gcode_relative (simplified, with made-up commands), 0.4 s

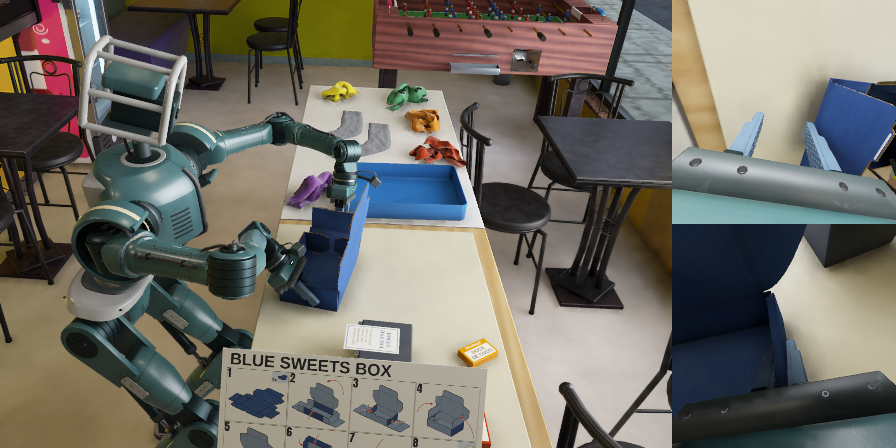R 443 -70 40, 69 -6 -72, -12 -99 -3, 9. L 467 222 65, -1 -30 -95, -12 -95 30, 53. Base. Camera 626 -1171 964, -10 84 -54, 99 14 3

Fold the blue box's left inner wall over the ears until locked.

T1 G91 G1 X0.0 Y0.0 Z0.0 A0.0 B0.0 C0.0 S0.0
T2 G91 G1 X6.2 Y-42.6 Z13.3 A-19.7 B-8.6 C-1.1 S53.4
